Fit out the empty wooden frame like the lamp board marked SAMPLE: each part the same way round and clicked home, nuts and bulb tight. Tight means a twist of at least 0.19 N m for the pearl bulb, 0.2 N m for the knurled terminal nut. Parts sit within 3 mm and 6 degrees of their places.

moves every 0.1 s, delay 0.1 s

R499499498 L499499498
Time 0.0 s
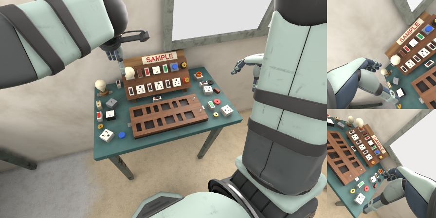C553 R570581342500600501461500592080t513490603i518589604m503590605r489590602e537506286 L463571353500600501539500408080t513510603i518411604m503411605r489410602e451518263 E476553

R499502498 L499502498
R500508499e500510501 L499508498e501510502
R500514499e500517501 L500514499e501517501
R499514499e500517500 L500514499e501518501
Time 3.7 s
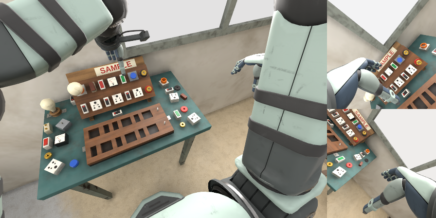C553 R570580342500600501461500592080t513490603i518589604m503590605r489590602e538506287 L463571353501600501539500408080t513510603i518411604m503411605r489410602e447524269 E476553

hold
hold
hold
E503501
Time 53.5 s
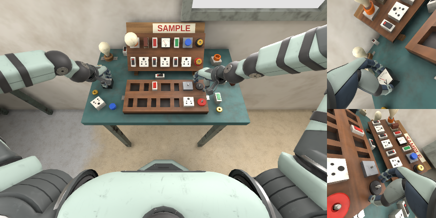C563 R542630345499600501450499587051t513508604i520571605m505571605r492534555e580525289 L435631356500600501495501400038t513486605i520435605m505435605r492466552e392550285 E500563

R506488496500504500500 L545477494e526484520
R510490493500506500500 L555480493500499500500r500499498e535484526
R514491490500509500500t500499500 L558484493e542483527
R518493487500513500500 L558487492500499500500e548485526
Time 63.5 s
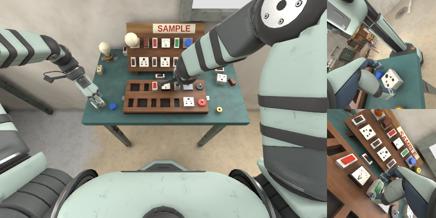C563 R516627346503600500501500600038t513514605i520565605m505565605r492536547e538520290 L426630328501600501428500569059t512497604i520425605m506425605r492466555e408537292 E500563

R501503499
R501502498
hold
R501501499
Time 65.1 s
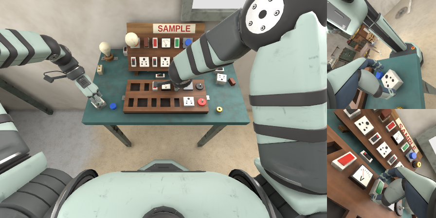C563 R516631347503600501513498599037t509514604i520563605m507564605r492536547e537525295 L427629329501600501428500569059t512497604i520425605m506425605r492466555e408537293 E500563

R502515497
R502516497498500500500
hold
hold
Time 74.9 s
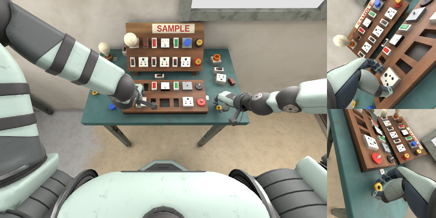C563 R560636320501600500454500589018t513522604i520552605m505553605r492534552e602529272 L474627327500600501496501400046t512490604i520431605m506432605r492466555e436523295 E500563

R472475534500518500500r500500498 L444495515500514499500t500499500m500501500e410520469
R471477537500520500500r500500498 L441500516500515499500t500496500i500502500m500502500e416528461
R473482535500520500500m500491497r500501498 L442503515500515500500t500501500m499500500e430534458
R476486531501518500500t501515496i499494498 L443505515501516501500e446534460
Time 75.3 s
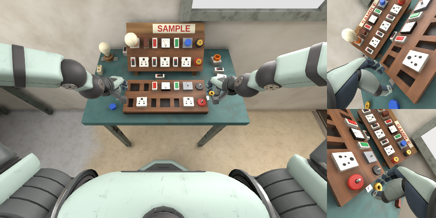C563 R549625336502600499481501598018t513522604i520552605m505553605r492534549e578518283 L450625335500600501476501403041t512487604i520433605m506434605r492466555e395534278 E500563

R481492524501514501500r500501499 L443507515501516501500t500501500m500499500
R487498517500510501500i499493498m500491496r500501499 L445510515500515500500
R495503508500506500500 L455512513500512500500
R500505503t500516495m500490496r500501499 L466512509501509501500
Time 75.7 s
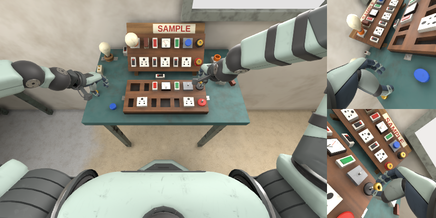C563 R542623345501600500498500600018t513522604i519552605m505553606r492535548e567517287 L429628341500600501457501410042t512488604i520433605m505433605r492466555e384544269 E500563

R502504500 L481510504501506501500
Rt501517495 L492508501
hold
hold
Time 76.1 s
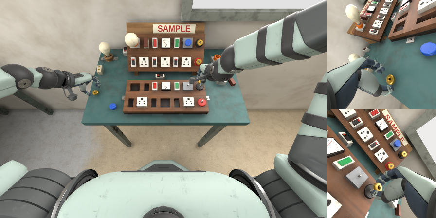C563 R542624346502600500500500600017t513523604i519552605m506553606r492536547e565518289 L419633344500600502449501414042t512488604i520433605m505433605r492466555e382548267 E500563

L501499499
hold
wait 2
L502499499
R502500499 L503498499
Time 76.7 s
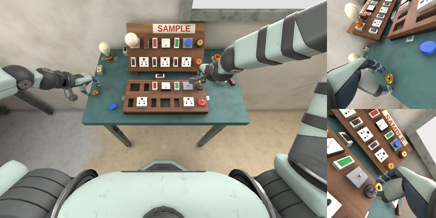C563 R542624346502600500500500600017t513522604i519552605m506553606r492536547e565518289 L419633344500600502449501414042t512488604i520433605m505433605r492466555e382548268 E500563

R503500499 L503498499
hold
hold
Rm499489495
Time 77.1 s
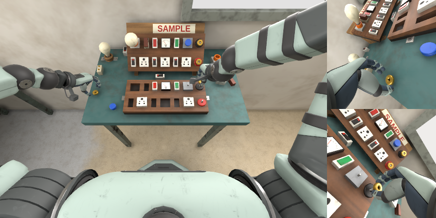C563 R542624346502600500500500600017t513522604i519552605m506553606r492536547e566518289 L419633344500600502449501414042t512488604i520433605m505433605r492466555e382548268 E500563

R500500499
R500503498502500498500
R500505498503500496500
R500506498
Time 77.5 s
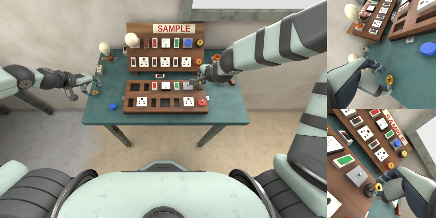C563 R542625346504600502500498600017t513522604i519552605m505553606r492536547e565519289 L419633344500600502449501414042t512488604i520433605m505433605r492466555e382548268 E500563

R500506499
hold
hold
hold
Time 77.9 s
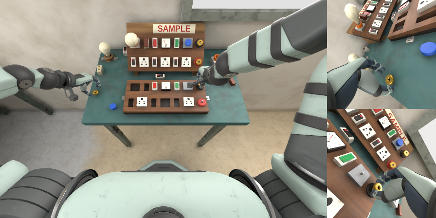C563 R542627346505600502500498600017t513522604i519552605m505553605r492536547e563520291 L419633344500600502449501414042t512488604i520433605m505433605r492466555e382548268 E500563

hold
R501501499
R501504499
R501504499
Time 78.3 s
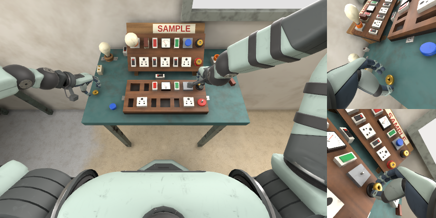C563 R542628346505600502500498600017t513522604i519552605m505553605r492536547e563520291 L419633344500600502449501414042t512488604i520433605m505433605r492466555e382548268 E500563

R501502499
hold
hold
R502501503499500502500t500509498i500497499m500494498
R502500507498500504500t500501500i500500501m500499500
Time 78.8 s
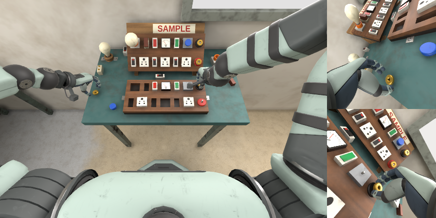C563 R542628346505600502500498600017t513522604i519552605m505552605r492536547e563521292 L419633344500600502449501414042t512488604i520433605m505433605r492466555e382548268 E500563

R497500508t500501500i500501500m500501500
R492501509t500502499i500502500m500503500
R491500512500500501500i500502499m500503500
R495499514t501505499i500503500m500503500
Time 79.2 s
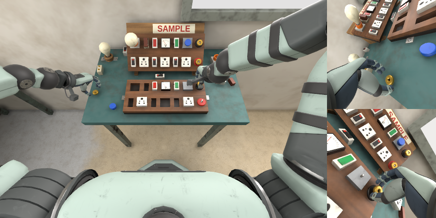C563 R540629349502600500500500600025t512514605i519552605m505552605r492536547e563522293 L419633344500600502449501414042t512488604i520433605m505433605r492466555e382548268 E500563

R502499515t500504499i500506500m500506500
R509499512t498501499i500509500m500509500r500499504
R515499507i500507500m500507500r500498505
R518499501t494499499r500498506
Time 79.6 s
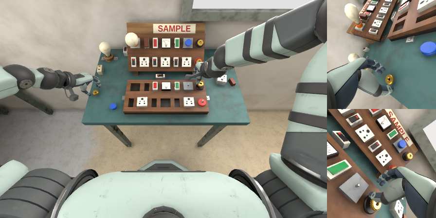C563 R540629354501600500500500600030t517516604i520558605m505559605r492536548e564524294 L419633344500600502449501414042t512488604i520433605m505433605r492466555e382548268 E500563

R517500494t492498500r500499505
R514501487t490494501i500501501
R508502482t490490501
R501502481t493486502
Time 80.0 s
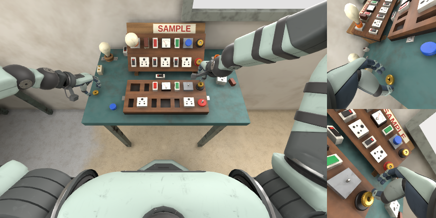C563 R546628352501600501501499600026t511524603i520562605m505563605r492534555e568523292 L419633344500600501449501414042t512488604i520433605m505433605r492466555e382548267 E500563

R492500486500500500500t498487501
R488499492t503496501
R487500498t505502500
R488500504t505505500
